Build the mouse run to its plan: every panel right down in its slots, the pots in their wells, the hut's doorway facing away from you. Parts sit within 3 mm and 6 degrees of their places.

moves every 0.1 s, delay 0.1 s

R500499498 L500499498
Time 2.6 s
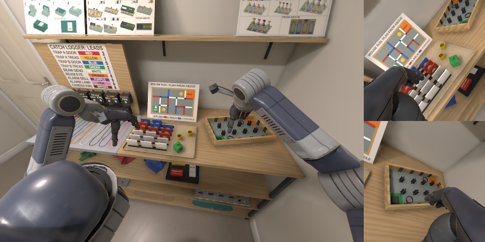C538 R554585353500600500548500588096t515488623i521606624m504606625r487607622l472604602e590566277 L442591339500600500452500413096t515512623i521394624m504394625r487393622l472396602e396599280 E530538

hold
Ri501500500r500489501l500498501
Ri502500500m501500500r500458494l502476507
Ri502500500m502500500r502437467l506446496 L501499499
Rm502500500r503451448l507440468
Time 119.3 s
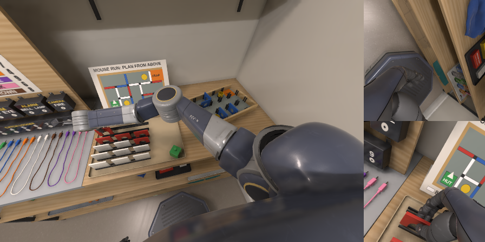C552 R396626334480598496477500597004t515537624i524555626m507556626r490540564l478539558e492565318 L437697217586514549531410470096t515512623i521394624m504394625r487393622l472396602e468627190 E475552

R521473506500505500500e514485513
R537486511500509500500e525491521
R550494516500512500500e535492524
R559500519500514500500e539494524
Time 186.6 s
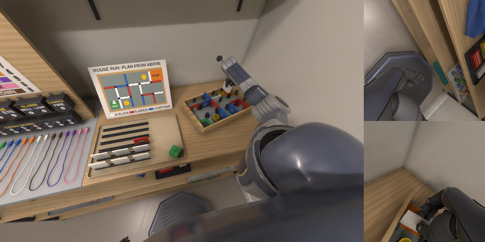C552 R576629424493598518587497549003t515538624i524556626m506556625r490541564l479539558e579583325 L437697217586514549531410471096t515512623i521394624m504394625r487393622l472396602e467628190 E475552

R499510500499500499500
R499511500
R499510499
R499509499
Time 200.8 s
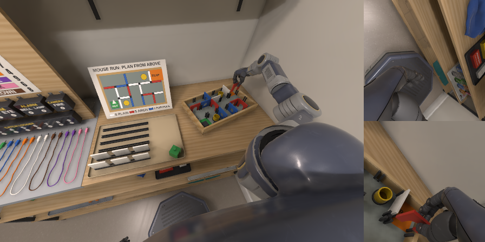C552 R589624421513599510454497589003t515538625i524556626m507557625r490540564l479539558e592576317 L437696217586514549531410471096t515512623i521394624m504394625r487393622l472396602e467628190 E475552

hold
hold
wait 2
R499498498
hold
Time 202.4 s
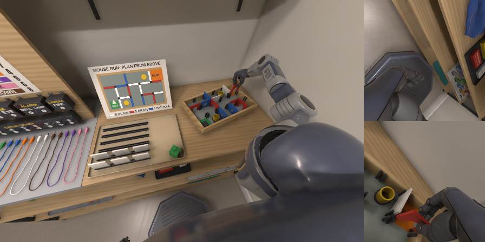C552 R590626421510599508454497589003t515538625i524556626m507557625r490540564l479539558e591577318 L437696217586514549531410471096t515512623i521394624m504394625r487393622l472396602e467627190 E475552

R499499499502500497500
R498500498502500496500
R498502497502500497500
R498504498502500498500
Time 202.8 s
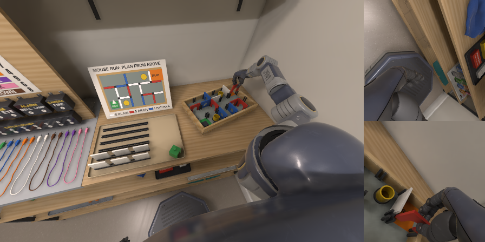C552 R589627421514598511454497589003t515538625i524556626m507557625r490540564l479539558e592578316 L437696217586514549531410470096t515512623i521394624m504394625r487393622l472396602e467627190 E475552

R498506498501500498500
R498508498501500497500
R498509498
R498510497
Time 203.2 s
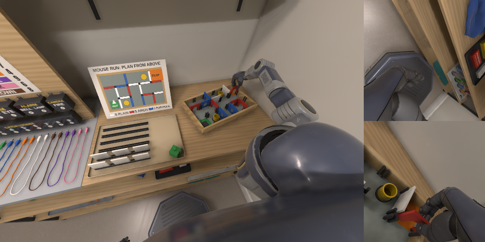C552 R589631421518598512453497588003t515538625i524556626m507557625r490540564l479539558e592580315 L437696217586514549531410471096t515512623i521394624m504394625r487393622l472396602e467627190 E475552

R499511498e499503498
R499510498
R499506499
R500504499
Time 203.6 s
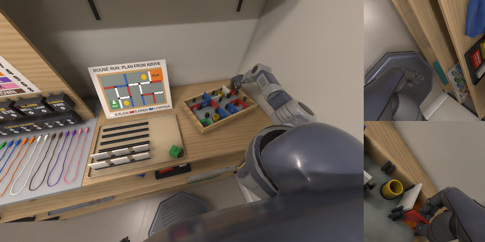C552 R588636420518598512454497589003t515538625i524556626m507557625r490540564l479539558e592582315 L437697217586514549531410470096t515512623i521394624m504394625r487393622l472396602e467628190 E475552

hold
hold
Rt501502500r500500499
R499500499t500501500i500499500m500499500r500500499
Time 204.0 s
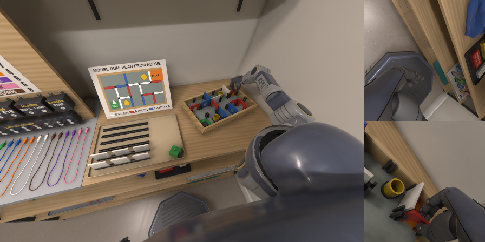C552 R589636420518598512454497589004t515538625i524556626m507557625r490540564l479539558e592582315 L437697217586514549531410470096t515512623i521394624m504394625r487393622l472396602e467628190 E475552

Rt500499500i500501500m500501500r500500501
Rt500498500i500503500m500503500r500500501
Rt500497500i500504500m500504500
Rt500496500i500505500m500505500
Rt500495500i500504500m500503500l500500501
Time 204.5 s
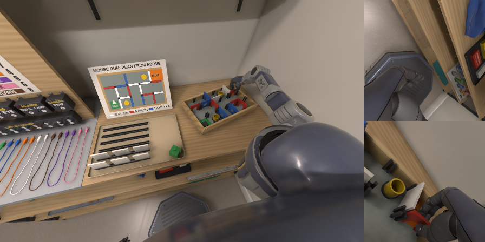C552 R588637420518598512454497589009t515535625i524559626m507560625r490540564l479539558e592582315 L437697217586514549531410471096t515512623i521394624m504394625r487393622l472396602e467628190 E475552

Rr500500501
Rl500500501
Rr500500501l501500501
R500497498
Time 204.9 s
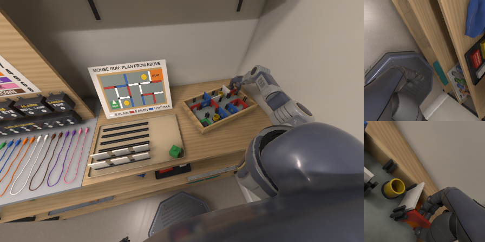C552 R588637420518598512454497589016t515531625i524562626m507562625r490540565l478539559e592582315 L437697217586514549531410470096t515512623i521394624m504394625r487393622l472396602e467628190 E475552

R500490498
R500482499
R499477498
R495476496
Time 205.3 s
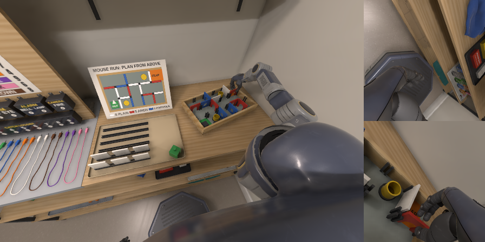C552 R588630420518598512454497589016t515531625i524562626m507562625r490540566l479539559e593580315 L437697217586514549531410471096t515512623i521394624m504394625r487393622l472396602e467628190 E475552

R485484490
R474493483500501500500e513498487
R461499475499502501500e514500483
R450499469499502502500e513501483
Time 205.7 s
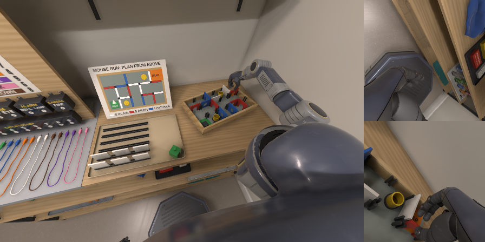C552 R575627412517598512455497589016t515531625i524563626m507562625r490540566l479539559e598579309 L437697217586514549531410471096t515512623i521394624m504394625r487393622l472396602e467628190 E475552

R445499466499502502500e510502485
R444499465499502502500e506502491
R444499465499502502500e502503496
R444499465499502502500e498504501
